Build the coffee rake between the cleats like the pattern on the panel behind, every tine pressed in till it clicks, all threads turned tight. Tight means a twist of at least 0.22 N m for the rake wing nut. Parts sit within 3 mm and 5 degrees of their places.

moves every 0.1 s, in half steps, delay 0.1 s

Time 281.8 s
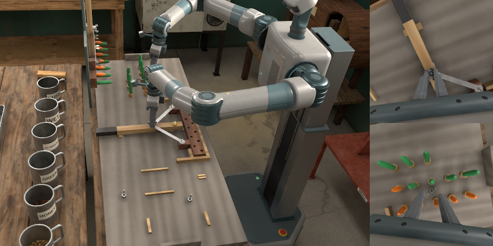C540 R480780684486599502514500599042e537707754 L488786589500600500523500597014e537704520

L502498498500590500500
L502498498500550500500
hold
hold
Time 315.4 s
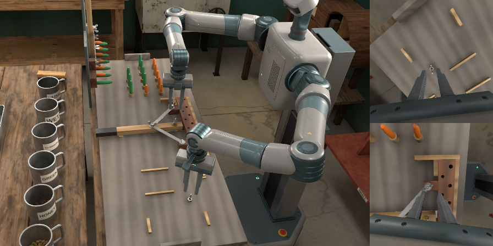C540 R511783619500600500600499509036e508713704 L530780493500600500404500527030e606697457

R489498563500474502500
R495498566500474500500
R499500563500472500500
R522500548500472500500
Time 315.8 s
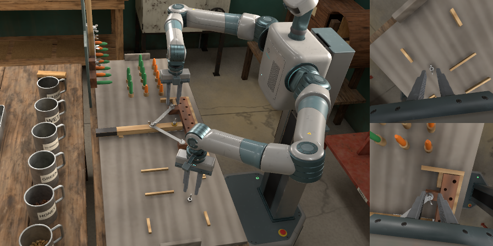C540 R509783629500600500597500525036e511712714 L530780493500600500404500526030e606697457

R544500536502472500500
R552498517502474500500
R543498499502474500500
R533498475500474500500
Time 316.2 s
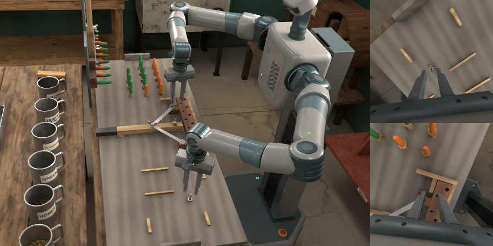C540 R515783633499600500592500540036e512712718 L530780493500600500404500526030e606697457

R528498458500472500500e482498454
R525498452500472498500e480498450
R518498454500472498500e482494452
R491498460500474500500
